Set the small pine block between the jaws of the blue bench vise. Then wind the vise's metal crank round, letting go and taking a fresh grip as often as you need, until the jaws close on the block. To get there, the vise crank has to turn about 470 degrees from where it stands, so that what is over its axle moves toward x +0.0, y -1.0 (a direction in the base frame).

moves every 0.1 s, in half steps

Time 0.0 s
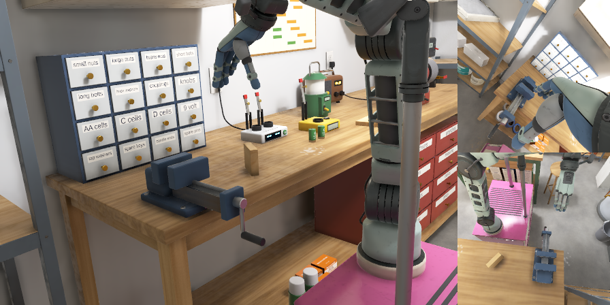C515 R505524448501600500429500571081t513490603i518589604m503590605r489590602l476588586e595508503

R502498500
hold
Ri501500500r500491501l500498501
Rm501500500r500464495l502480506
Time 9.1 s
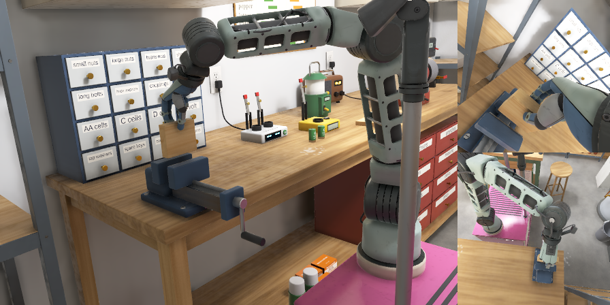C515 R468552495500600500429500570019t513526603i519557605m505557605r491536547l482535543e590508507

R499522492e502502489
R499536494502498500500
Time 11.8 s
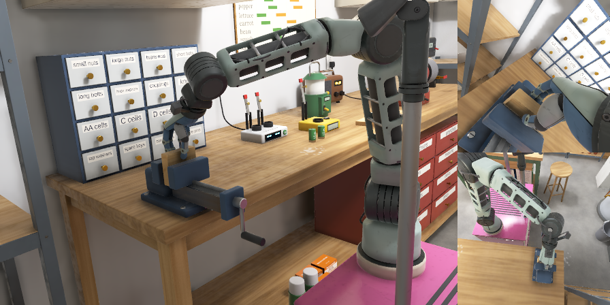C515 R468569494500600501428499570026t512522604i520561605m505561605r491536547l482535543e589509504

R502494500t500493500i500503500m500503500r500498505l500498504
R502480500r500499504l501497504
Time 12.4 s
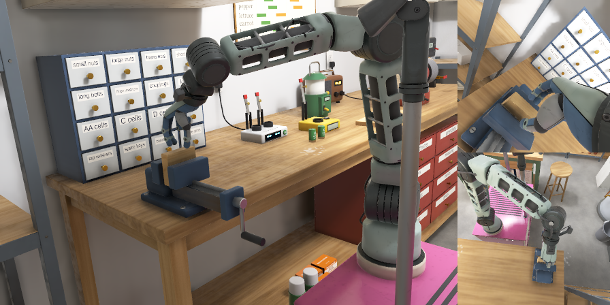C515 R470561492501600503423499564037t512515605i521563605m505564605r491534554l482533548e591508507

R553488439515468492500l501500501
R560500434515466492500l501500501
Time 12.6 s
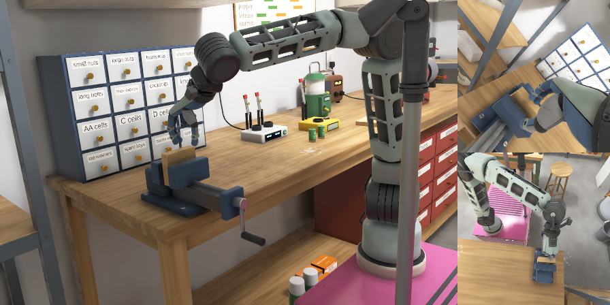C515 R476559486503600509416498554037t512515605i520564605m505564605r491534555l482533549e594507509

R562508431515466492500
R562512431515466492500
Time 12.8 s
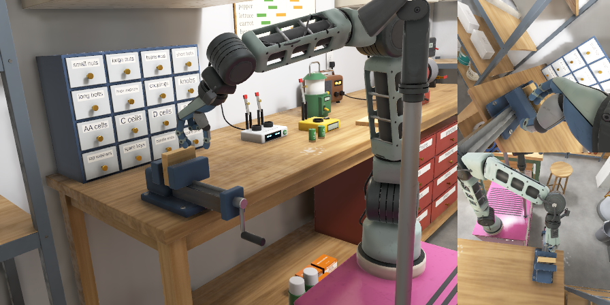C515 R482560478505599516409498542037t512515605i520564605m505564605r491534555l482533550e597507511

R560514434515466492500
R560516434515466492500
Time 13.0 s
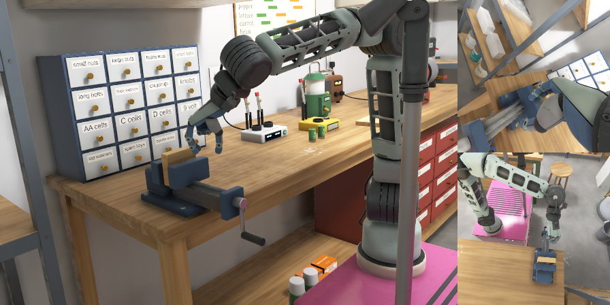C515 R489562471505597522405498530037t512515605i520564605m505564605r491534555l482533550e599506513

R560518434513468492500
R558522434513468492500
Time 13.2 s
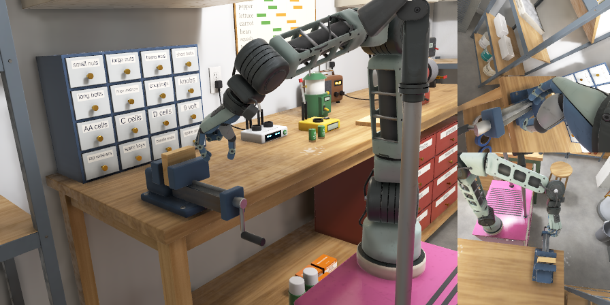C515 R495564464505596528402500517037t512515605i520564605m505564605r491534555l482533550e601506514

R557530436515466492500
R553542441515466492500
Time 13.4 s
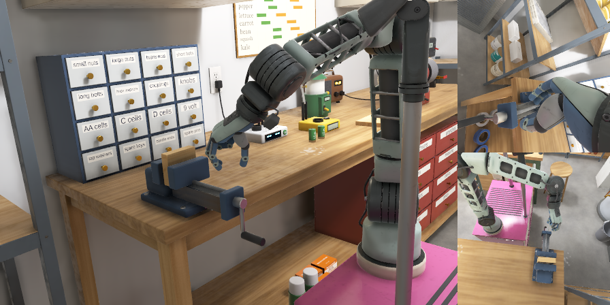C515 R500566459504595532400502508037t512515605i520564605m505564605r491534555l482533550e602506513

R548552446513468492500
R543562453513466492500
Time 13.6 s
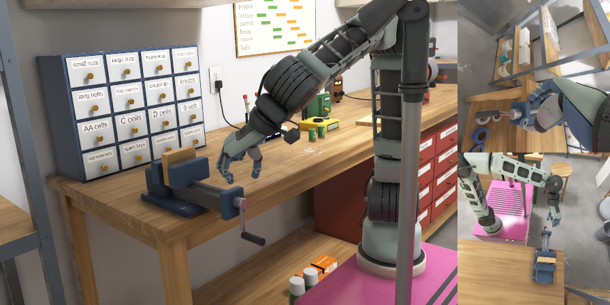C515 R507573451502592539400506492037t512515605i520564605m505564605r491534555l482533550e602506512

R535570464515466492500
R524580474515466492500
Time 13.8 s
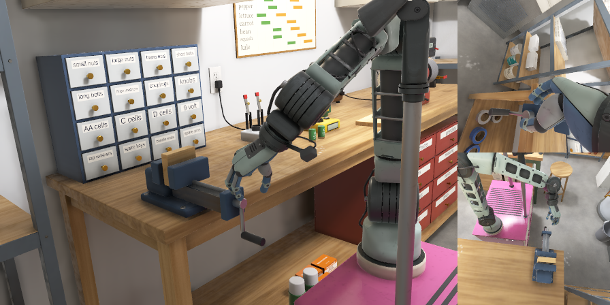C515 R510581448500589545403510480037t512515605i520564605m505564605r491534555l482533550e602506510

R516584483513466492500e498504472
R507584503513468492500
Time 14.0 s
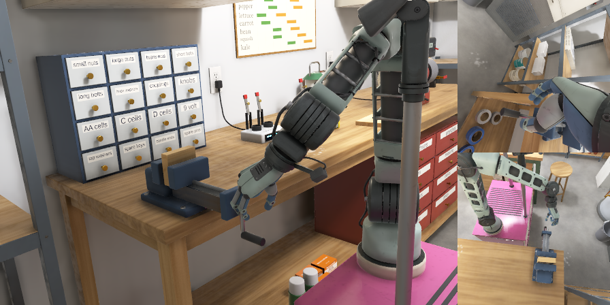C515 R512588446497588548405513471037t512515605i520564605m505564605r491534555l482533550e601507507

R503580516515466492500
R498570527515466492500
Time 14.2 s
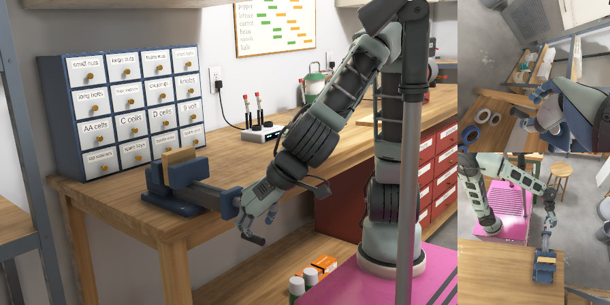C515 R512597447494585552410518460037t512515605i520564605m505564605r491534555l482533550e600507505

R500556526513466492500
R500544526513466494500
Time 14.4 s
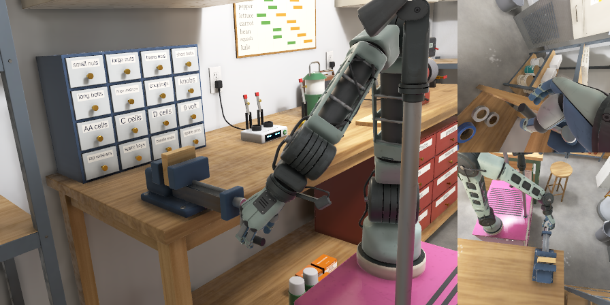C515 R512606451488582557419525447037t512515605i520564605m505564605r491534555l482533550e600507505

R502536522513468494500t500504500i500496500m500496500
R501528518511474494500t501508499m500497500
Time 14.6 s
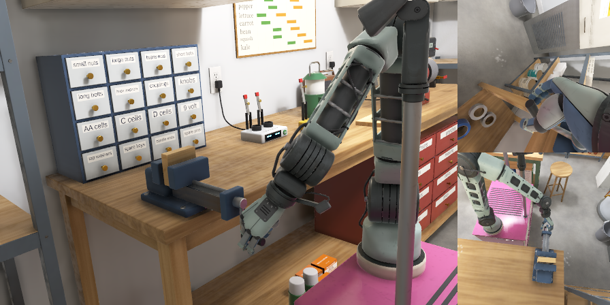C515 R512610453483579559427530439035t512515605i520563605m505563605r491534555l482533550e599507505

R500518512509480494500t500504500m500497500
R501508506506488497500t501509498i500496499m500496499r500500499
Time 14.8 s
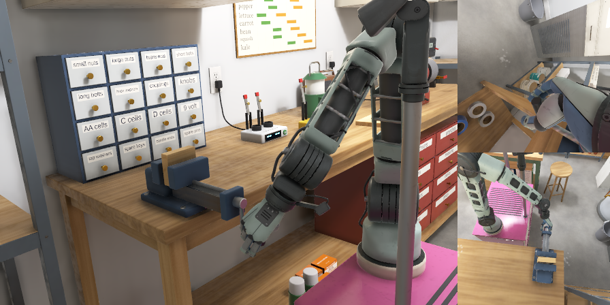C515 R511612455480577560433533434028t513520604i520560605m505561605r491534555l482533550e599507505

Rt500499500i501500500m500499500r500499500
Ri500501500
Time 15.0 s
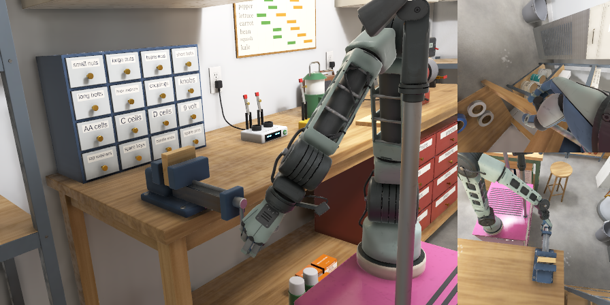C515 R511613455479577560434534433024t513522604i520559605m505559605r491534555l482533550e599507505

Rt500502501i500497501m500496501
Rt500503500i500496500
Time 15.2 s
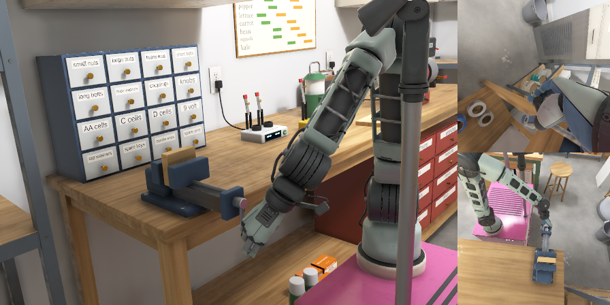C515 R511613455479577560434534433023t513522605i520558606m505557606r491533556l482533550e599507505

Rt500505500i500495500m500495500
Rt500504500i500494500m500494500
